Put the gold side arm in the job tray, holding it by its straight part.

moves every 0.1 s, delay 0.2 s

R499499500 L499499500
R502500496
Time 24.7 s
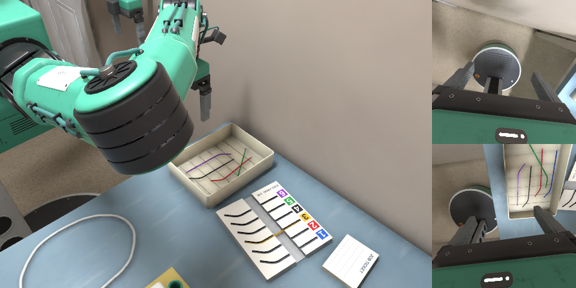C542 R483623412499600500573501432110e480557320 L432618493499600500574501433110e370575560

R507501489500501500489
R516502477500503499500e479497485
R526504466500504499483e466486481 L498499500
R530505460500504500500e464483483
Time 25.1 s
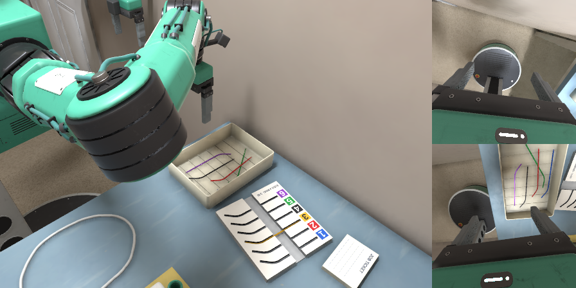C542 R485624409499600500572501431099e478558318 L433618493499600500574501433110e370575559

R531506459499504500483e470485488
R532507459499504499500
R533508460500505499484
R532509460500505499500
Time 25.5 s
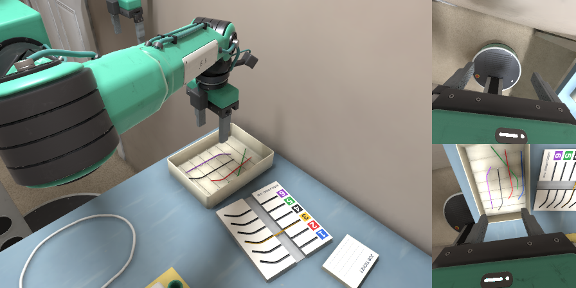C542 R500627392499600500568501427065e463552310 L432618493499600500574501433110e370575560

R531510459499504499483
R531512460499504499500
R531514461499504499485
R531517462499504499500
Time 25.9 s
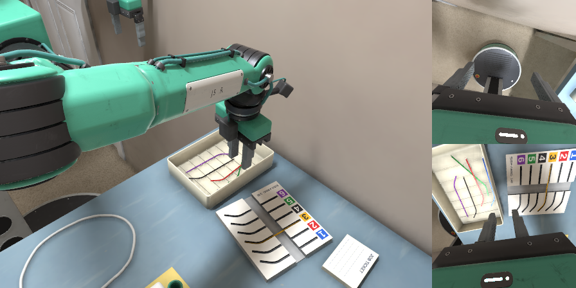C542 R514632374499600501563501422031e456550307 L432618493499600500574501432110e370575560

R529521463499505499500
R525525469500504499500
R519528476500503499500
R511524485499503499500
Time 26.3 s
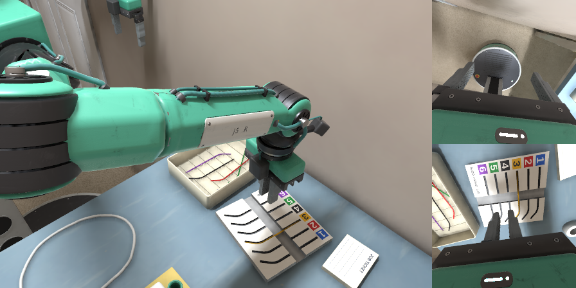C542 R528641358500600500557501418015e457552306 L432618493499600500574501433110e370575560

R505517494
R501509499
hold
hold
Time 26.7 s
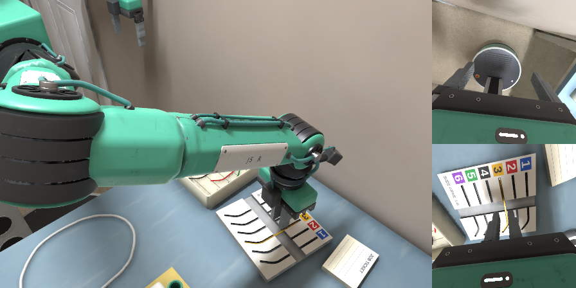C542 R533651353500600500555500416015e461556307 L432618493499600500574501433110e370575560

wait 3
R498498500
hold
R498498500
hold
hold
R500506500
R502514500
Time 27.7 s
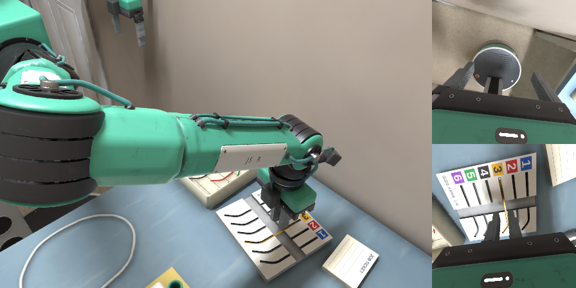C542 R533651353500600500555500416015e461556307 L432618493499600500574501433110e370575560

R502519499
R501519499
R499515500
R498508500
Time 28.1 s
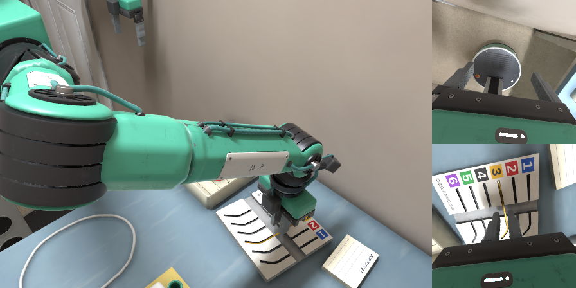C542 R534657353500600500555500416015e464558307 L432618493499600500574501433110e370575560

R499503500501500500500
hold
R499499500500500500500
hold
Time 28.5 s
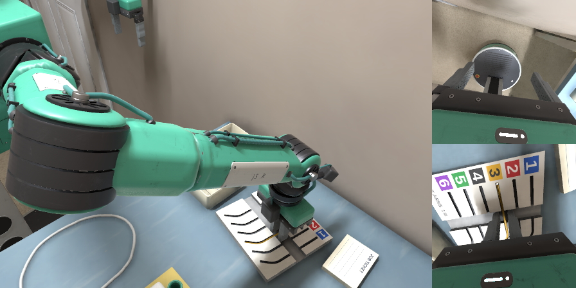C542 R534662353500600500555500416015e466559308 L432618493499600500574501432110e370575560

R498499501500500500484
hold
R499499500
hold
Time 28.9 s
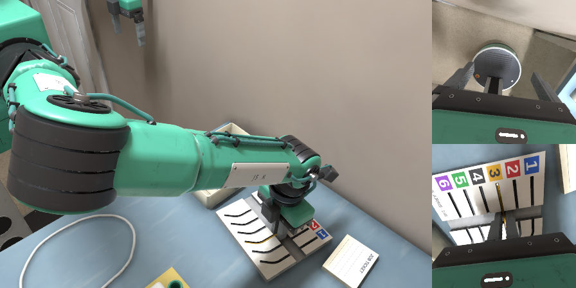C542 R534662353500600500555500416002e466560308 L432618493499600500574501433110e370575560

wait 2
R499494500
R498487500
R498478501
R496470503500499500500
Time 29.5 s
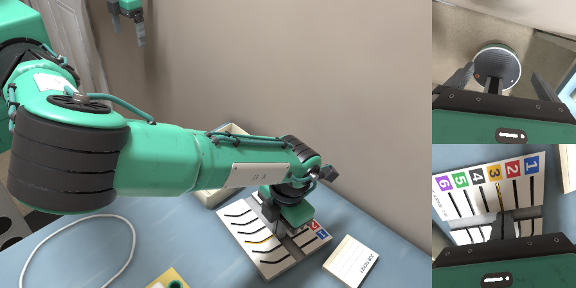C542 R534661353500600500555500416002e465559308 L432618493499600500574501433110e370575560

R490465511500498500500
R483466521500498500500
R476477530499497500500
R472489536500497500500
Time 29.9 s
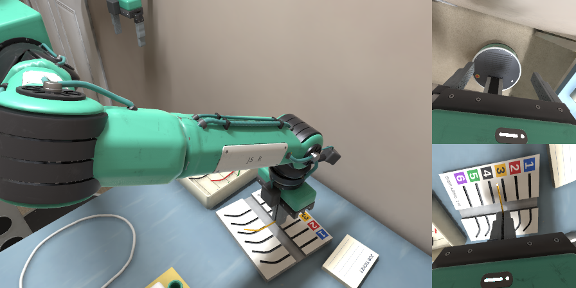C542 R532649355500600500556500417002e461555307 L432618493499600500574501433110e370575560

R471497538500498500500
R470500538500498500500
R470502538501497500500
R469502539501497501500
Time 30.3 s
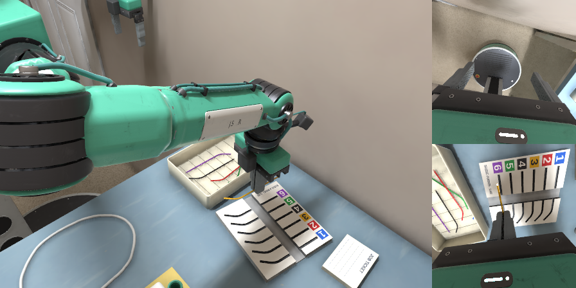C542 R521643370501600499559499419002e460553308 L432618493499600500574501433110e370575560

R469501539
R470501538500498500500
R472501535500497500500e524522506
R475501531
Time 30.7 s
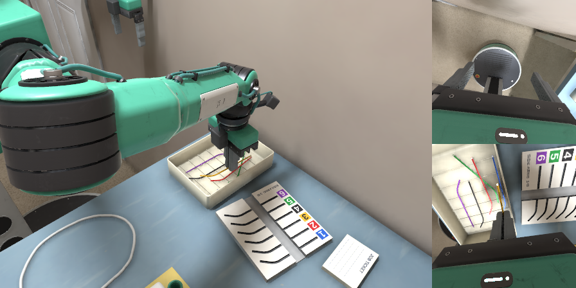C542 R507644386500600499562500421002e466555310 L432618493499600500574501433110e370575560

R482501523501498500500
R489500514
R494499506
hold
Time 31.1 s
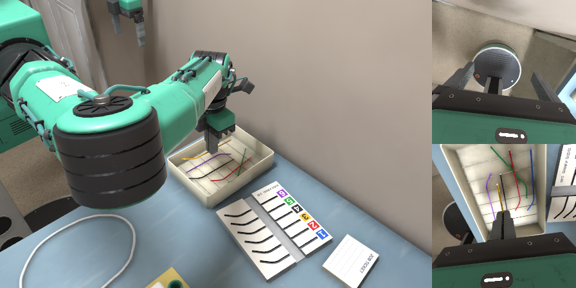C542 R497645400501600499565499424002e475564313 L433618493499600500574501433110e370575560

hold
hold
R499506501
R499513501
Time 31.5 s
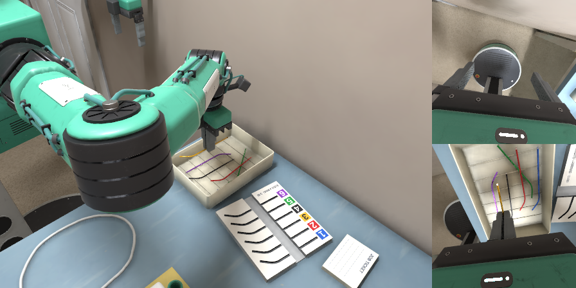C542 R495645401500600500565500424002e476565313 L432618493499600500574501432110e370575560

R499522500
R499528500
R499526501
R499519500500500500500
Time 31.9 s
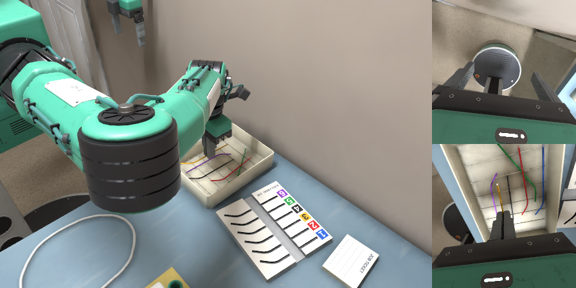C542 R495653402500600500565500424002e478567314 L432618493499600500574501433110e370575560

R498513500
R498507500
R499502500
hold
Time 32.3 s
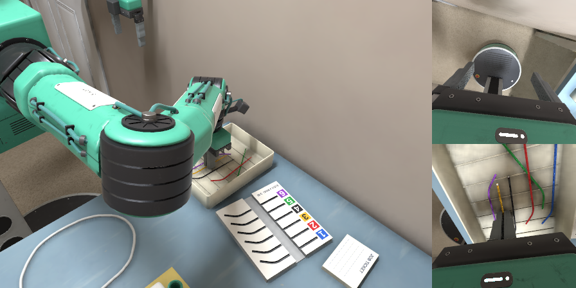C542 R495661402500600500565500424002e482571316 L432618493499600500574501432110e370575560

hold
R499500500500500500510
R499500500500500500508
hold
hold
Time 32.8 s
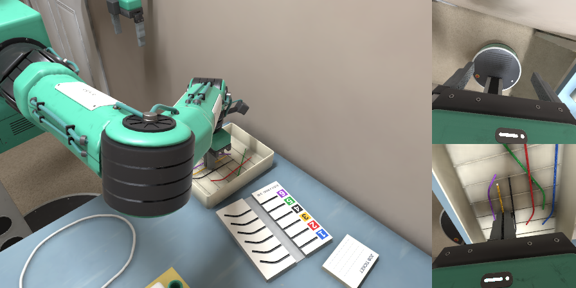C542 R495661402500600500565500424010e482571316 L432618493499600500574501433110e370575560

R499497499
R499493499
R499483500
R499472500
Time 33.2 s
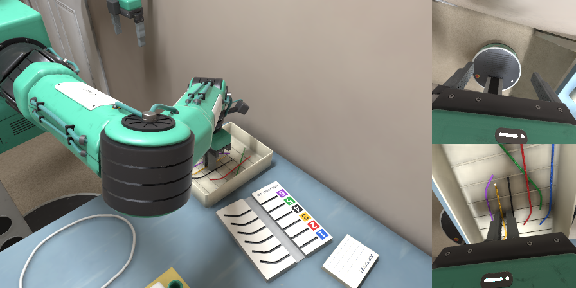C542 R495661402500600500565500424010e482571316 L433618493499600500574501433110e370575560

R498464500500500500519
R498458500
R498455500500500500540
R499454500500500500540e492497495
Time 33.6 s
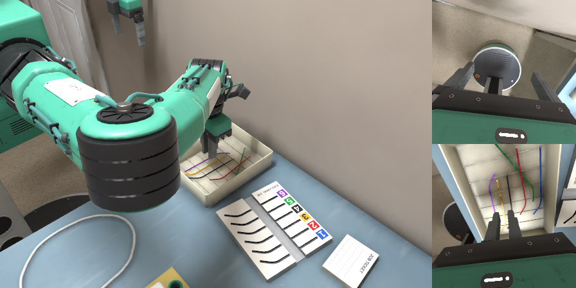C542 R495648402500600500565500424026e478567314 L432618493499600500574501433110e370575560

R499461500500500500540
R499473500500500500540
R499485500500500500521
hold
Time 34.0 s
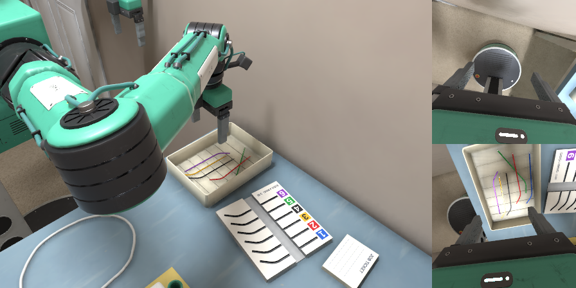C542 R495630402500600500565500424099e473564312 L432618493499600500574501433110e370575560

hold
hold
hold
hold
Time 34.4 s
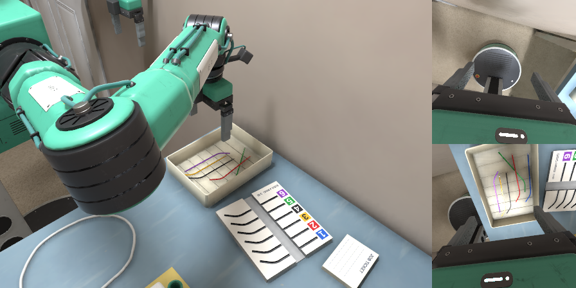C542 R495628402500600500565500424110e473563311 L432618493499600500574501432110e370575560

hold
hold
hold
hold
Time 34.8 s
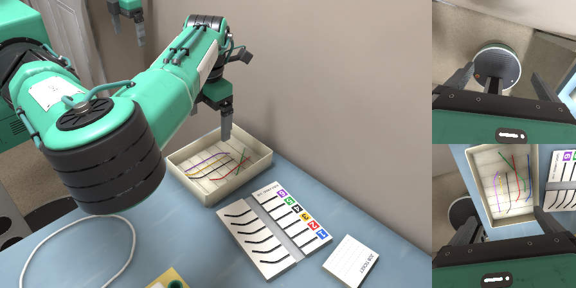C542 R495628402500600500565500424110e473563311 L432618493499600500574501432110e370575560

hold
hold
hold
hold
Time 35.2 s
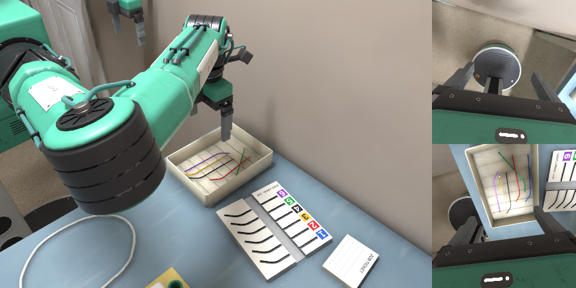C542 R495628402500600500565500424110e473563311 L432618493499600500574501432110e370575560

done
